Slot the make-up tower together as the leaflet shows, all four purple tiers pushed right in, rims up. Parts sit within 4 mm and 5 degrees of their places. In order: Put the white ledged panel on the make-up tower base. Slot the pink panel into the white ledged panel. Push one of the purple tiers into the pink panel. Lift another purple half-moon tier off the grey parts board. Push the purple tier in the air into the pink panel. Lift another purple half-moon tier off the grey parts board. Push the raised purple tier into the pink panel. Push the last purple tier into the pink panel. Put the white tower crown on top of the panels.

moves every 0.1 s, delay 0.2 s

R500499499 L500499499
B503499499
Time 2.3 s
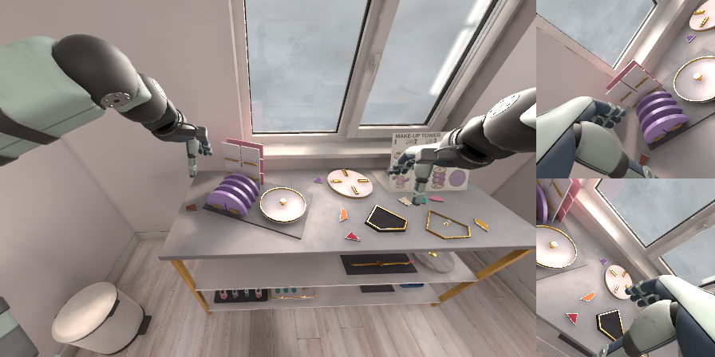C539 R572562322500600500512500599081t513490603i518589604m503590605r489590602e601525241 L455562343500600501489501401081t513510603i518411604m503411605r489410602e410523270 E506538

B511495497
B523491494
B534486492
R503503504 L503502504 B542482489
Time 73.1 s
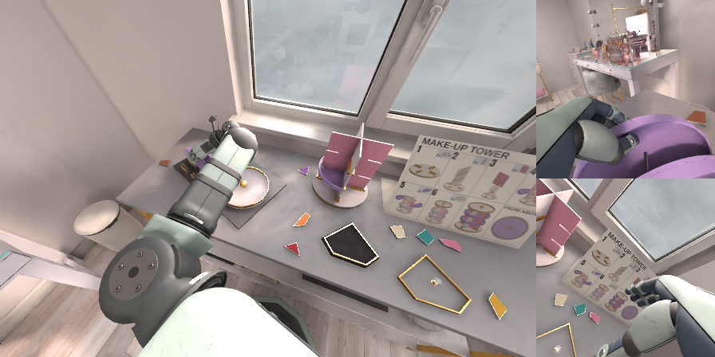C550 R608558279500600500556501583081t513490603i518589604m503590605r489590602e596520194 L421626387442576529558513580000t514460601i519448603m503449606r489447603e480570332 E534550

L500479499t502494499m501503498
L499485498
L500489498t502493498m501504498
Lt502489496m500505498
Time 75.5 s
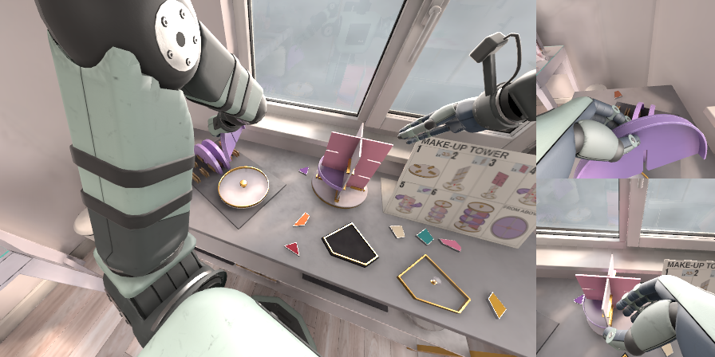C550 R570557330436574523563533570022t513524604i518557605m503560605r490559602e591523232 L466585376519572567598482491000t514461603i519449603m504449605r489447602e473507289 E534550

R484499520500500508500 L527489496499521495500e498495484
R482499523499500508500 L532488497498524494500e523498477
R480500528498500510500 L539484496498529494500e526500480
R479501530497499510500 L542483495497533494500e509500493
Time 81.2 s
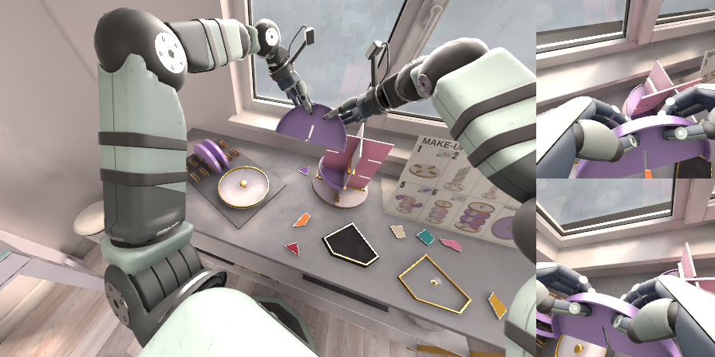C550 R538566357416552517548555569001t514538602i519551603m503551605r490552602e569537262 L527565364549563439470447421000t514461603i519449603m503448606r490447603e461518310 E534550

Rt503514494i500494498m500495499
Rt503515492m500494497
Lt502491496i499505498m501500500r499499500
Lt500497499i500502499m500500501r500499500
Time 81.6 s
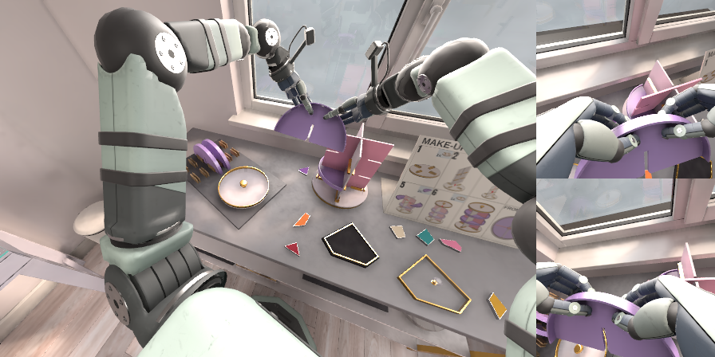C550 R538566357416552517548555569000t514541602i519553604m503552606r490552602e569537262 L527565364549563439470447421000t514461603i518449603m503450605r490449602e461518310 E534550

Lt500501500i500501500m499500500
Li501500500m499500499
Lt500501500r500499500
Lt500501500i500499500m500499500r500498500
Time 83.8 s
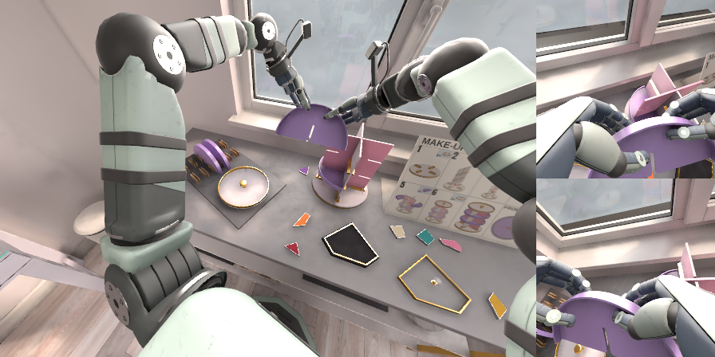C550 R538566357416552517548555569000t515541602i519554604m503551606r490552602e569537262 L524562367549563439470447421030t513482604i518439605m503439605r490439602e459519312 E534550

L494491508
R501499497 L497495503
L499498499
hold
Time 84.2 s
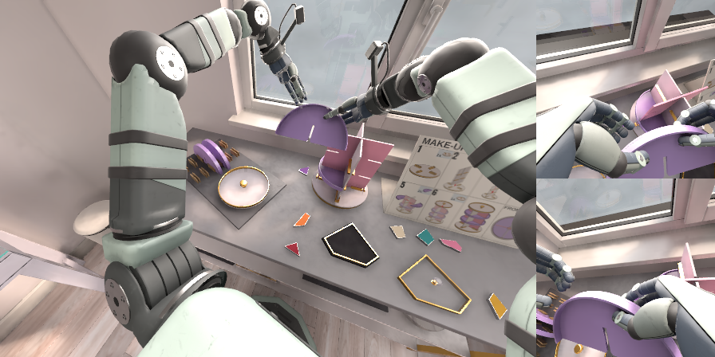C550 R538566357416552517548555569000t515541602i519554604m503551606r490552602e569537261 L521557373549563439470447421030t513482604i518439605m503439605r490439602e457524316 E534550

hold
hold
hold
R505499497500503500500 L496502499499497503500t500498500i500503500m500502500r499503500
R511499496501507500500 L491506499496492505500t500496499i500501500m500501500
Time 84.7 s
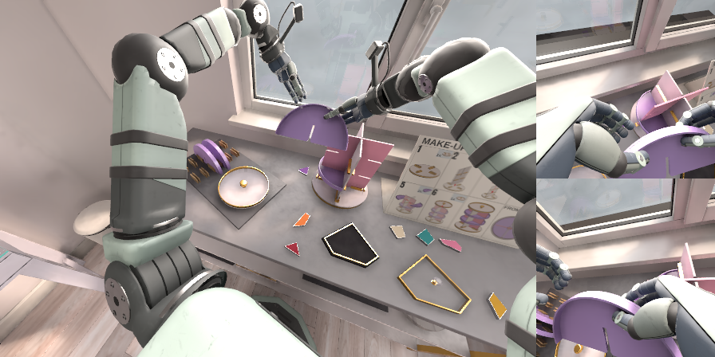C550 R539566357416552517548555569000t515541602i519554604m503551606r490552602e569537262 L520557373549563439470447421030t513482604i518439605m503439605r490439602e457524317 E534550

R519498493502513501500 L484511500493485509500t500499500m500501500r500502500
R526498491502518501500 L477516502490479513500t500499500
R534498491502523501500 L471521503488474517500t500493499i500504500m500502500
R539499491502526502500 L466525504487469519500t500499500i500501500m500501500
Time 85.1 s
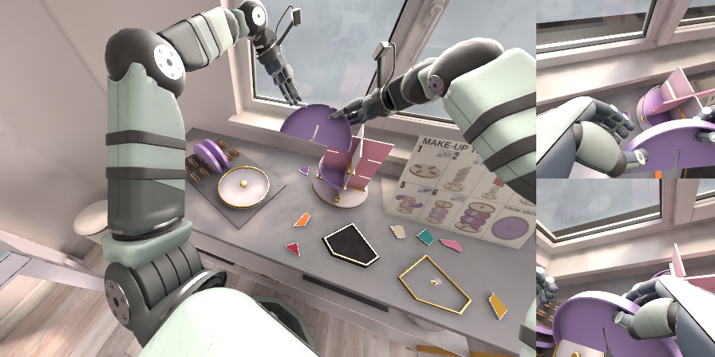C550 R543566357418551526554554564000t515541602i519554604m503551606r490552602e575536258 L517560374551563441483440422026t513479604i518441605m503440605r489441602e457522314 E534550

R541499490502527502500 L464526505488467521500t500498500i500501500m500501500
R542500490502527502500e518504488 L463526505490466522500t500503501
R543500490502527502500 L464526505492466522500
R544502490502528502500 L464526505494466522500
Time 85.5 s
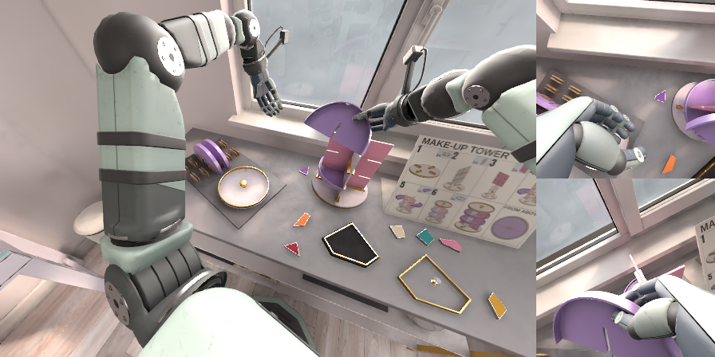C550 R559565355432549555573554542000t515541602i519554604m503551606r490552602e586536251 L503570377558567453532429438022t513477604i518442605m503442605r490441602e460518311 E534550

R542503490502528502500 L464527505496467523500t500501500
R540505490502527503500 L464527505498467524500
R538507490502527503500 L464527505501467525500
R537509490501527502500 L464528506503467525500
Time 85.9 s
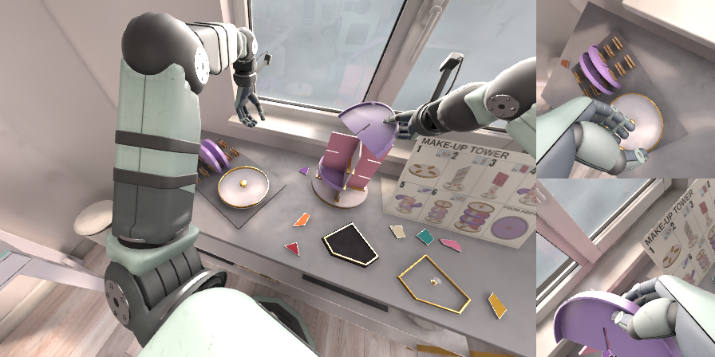C550 R578566352458545579582556512000t515541602i519554604m503551606r490552602e590536248 L487582380552581474577442474024t513479605i518442605m503442605r490441602e469519310 E534550

R532509491501524502500 L465528506505469525500
R526508493501521502500e491500508 L465528506507470525500
R518506494501515502500e491497506 L467527505509473525500
R512502495501510501500e492497505 L468527504510475524500
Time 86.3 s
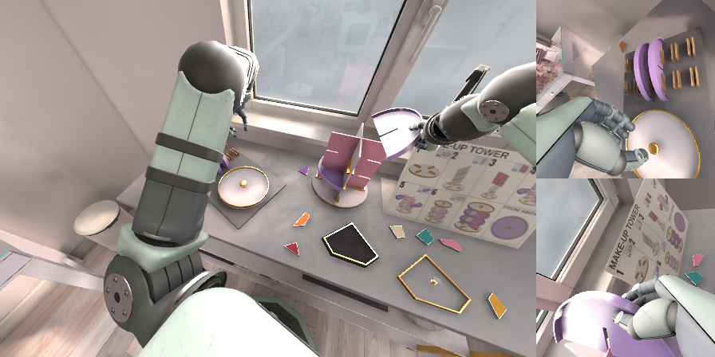C550 R595570349490542590579559482000t515541602i519554604m503551606r490552602e589537249 L470595384527596496595474516025t512479605i518442605m503442605r490441602e480527314 E534550

Re495499504 L469526504512477524500
R502500498500502500500 L469526505514478523500
L469527505515480523500
L470526505516482522500
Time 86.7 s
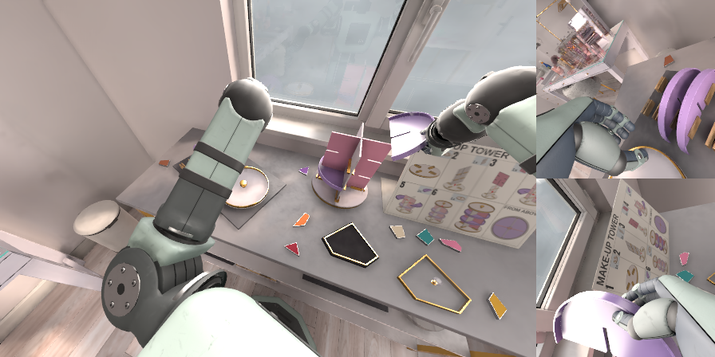C550 R601571348504541591574560470000t515541602i519554604m503551606r490552602e587535250 L455607387490599514586502550025t512479605i518442605m503442605r490441602e489541320 E534550

R499499498 L473524504515485520500
L477520503513488517500
L484514501510492512500
L489509500507495507500e496520504
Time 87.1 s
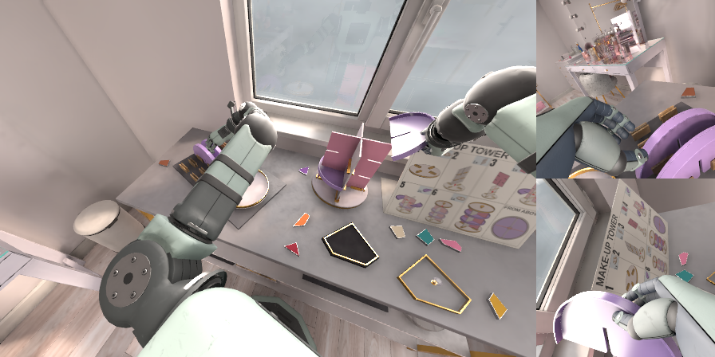C550 R601571348504541591574560469000t515541602i519554604m503551606r490552602e586535250 L441617390454585527567513573025t512479605i518442605m503442605r490441602e491560326 E534550

L495504499503497504500e498511502
Le499506501
hold
hold
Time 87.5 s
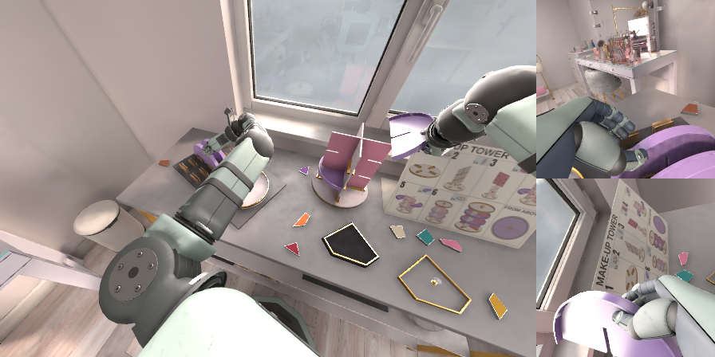C550 R601571347504541591574560469000t515541602i519554604m503551606r490552602e586535250 L436622391441575530558513580025t512479605i518442605m503442605r490441602e490569328 E534550

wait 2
R500499499 L499498498
L499497499
R499500499
hold
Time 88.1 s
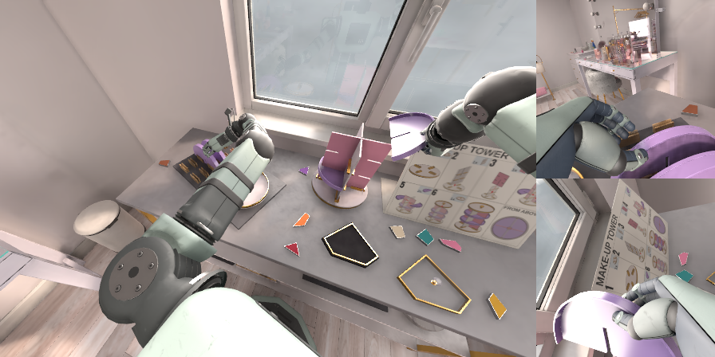C550 R601571348504541591574560469000t515541602i519554604m503551606r490552602e586535250 L436622391441575530558513580025t512479605i518442605m503442605r490441602e490569328 E534550

hold
hold
R500500498
R500502498
R499505499
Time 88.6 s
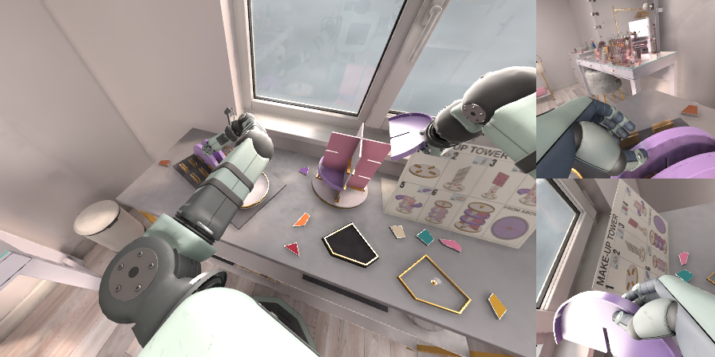C550 R601572348504541591574560469000t515541602i519554604m503551606r490552602e586535250 L436622392441575530558513580025t512479605i518442605m503442605r490441602e490569328 E534550

R499507499500500499500 L500499498
R499509499
R499510499
R500513498
